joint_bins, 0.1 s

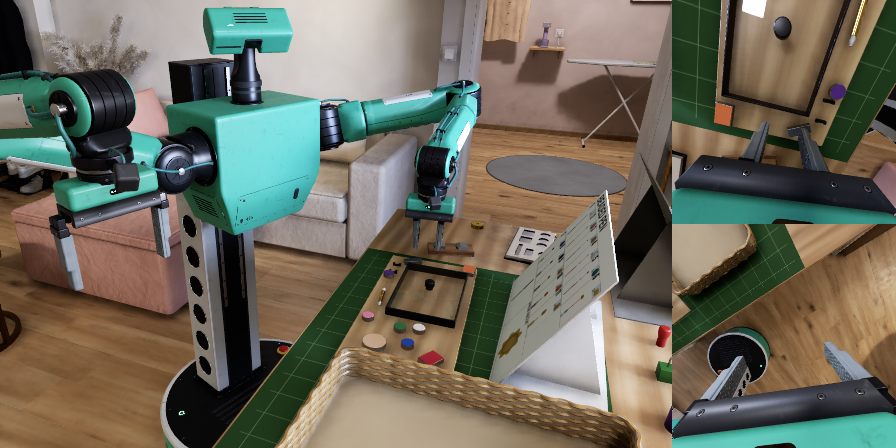R joints 1 113 13 102 115 -98 17, 445 -532 305, 0 0 -100, 0 -100 0, 110. L joints 106 50 -111 125 94 -78 9, 463 205 79, -1 0 -100, -90 -44 0, 42. Torso joints 537. Base. Camera 1054 -788 624, -61 68 -40, 74 67 1

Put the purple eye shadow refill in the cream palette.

128 128 128 128 128 128 128 255 126 118 129 132 127 131 142 97 128 128 128 128
